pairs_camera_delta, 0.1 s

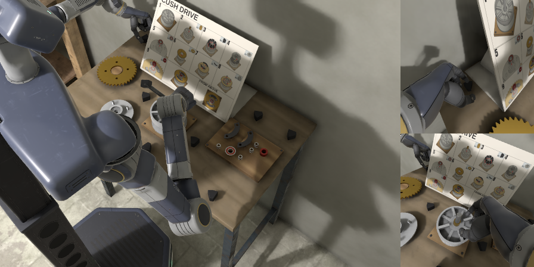R -91 -88 1398, -30 35 89, 55 -70 46, 22, tips 15 21 124, 15 72 125, 7 44 74, -10 41 65, -22 40 59. L -208 -376 1658, 27 86 44, -86 42 -29, 21, tips 15 -22 125, 15 -72 125, 6 -44 74, -10 -40 66, -22 -39 60. Base. Camera 1226, 0 -56 -83

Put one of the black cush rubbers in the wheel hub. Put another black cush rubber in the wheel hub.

R: position x=+24 y=+25 z=-5 rotation rx=+1.4 ry=-7.0 rz=-4.9 grip=+1 thumb thumb_x=+0 thumb_y=-1 thumb_z=+0 index index_x=+0 index_y=+0 index_z=+0 middle middle_x=+0 middle_y=+0 middle_z=+1 ring ring_x=+0 ring_y=-1 ring_z=+0 little little_x=+1 little_y=+0 little_z=+1 | L: position x=+22 y=-5 z=+10 rotation rx=-0.1 ry=-2.3 rz=-3.3 grip=-1 thumb thumb_x=+0 thumb_y=+0 thumb_z=+0 index index_x=+0 index_y=+0 index_z=+0 middle middle_x=+0 middle_y=+0 middle_z=+0 ring ring_x=+0 ring_y=+0 ring_z=+0 little little_x=+0 little_y=+0 little_z=+0 | base forward=+0 left=+0 turn_left=+0.0
